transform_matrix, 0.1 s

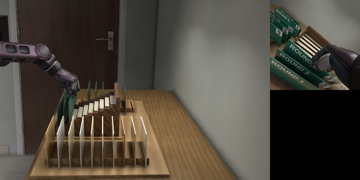R 444 -301 153, 10 9 -99, 99 1 11, 0, tips 12 33 104, 20 44 106, 6 43 106, -8 36 47, -18 35 43. Base. Camera 567 -1555 521, 10 96 -26, 100 -9 4
matrix: -0.020 0.994 0.105 0.444 0.996 0.011 0.087 -0.301 0.085 0.106 -0.991 0.153; gripper: 0.000; thumb: 0.012 0.033 0.104; index: 0.020 0.044 0.106; middle: 0.006 0.043 0.106; ring: -0.008 0.036 0.047; little: -0.018 0.035 0.043
base: 0.000 0.000 0.000

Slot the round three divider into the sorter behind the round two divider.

matrix: -0.019 0.995 0.101 0.445 0.998 0.013 0.062 -0.299 0.061 0.102 -0.993 0.149; thumb: 0.013 0.046 0.099; index: 0.018 0.037 0.104; middle: 0.004 0.036 0.102
